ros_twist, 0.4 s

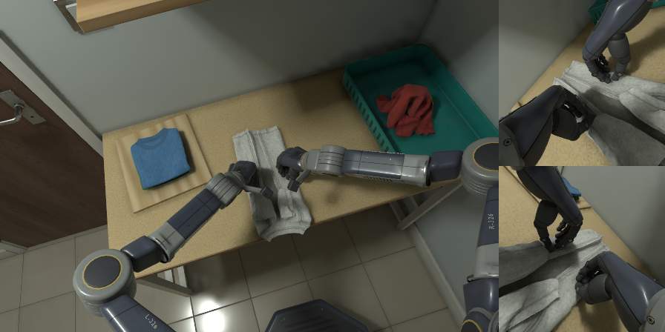R 588 -45 822, -4 8 -100, 89 46 0, 3, tips 16 41 122, 21 57 124, 4 61 125, -13 61 122, -28 63 109. L 590 68 822, -4 -8 -100, -89 45 0, 7, tips 16 -37 122, 21 -57 124, 4 -61 124, -13 -62 121, -27 -63 109. Base. Camera 201 97 1687, 47 -4 -88, -25 -96 -9

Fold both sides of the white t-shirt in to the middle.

right_twist: {linear: {x: -0.001, y: 0.002, z: -0.011}, angular: {x: 0.00, y: 0.00, z: 0.00}}
right_gripper: {position: 0.014}
right_thumb: {thumb_x: 0.000, thumb_y: 0.000, thumb_z: 0.000}
right_index: {index_x: -0.003, index_y: 0.001, index_z: 0.000}
right_middle: {middle_x: 0.000, middle_y: 0.000, middle_z: 0.000}
right_ring: {ring_x: 0.000, ring_y: 0.000, ring_z: 0.000}
right_little: {little_x: 0.000, little_y: 0.000, little_z: 0.000}
left_twist: {linear: {x: -0.002, y: -0.002, z: -0.010}, angular: {x: 0.00, y: 0.00, z: 0.00}}
left_gripper: {position: 0.000}
left_thumb: {thumb_x: 0.001, thumb_y: -0.026, thumb_z: -0.006}
left_index: {index_x: -0.001, index_y: 0.015, index_z: -0.004}
left_middle: {middle_x: 0.000, middle_y: 0.009, middle_z: -0.001}
left_ring: {ring_x: 0.000, ring_y: 0.016, ring_z: 0.000}
left_little: {little_x: 0.000, little_y: 0.016, little_z: 0.000}
cmd_vel: {linear: {x: 0.000, y: 0.000}, angular: {z: 0.000}}
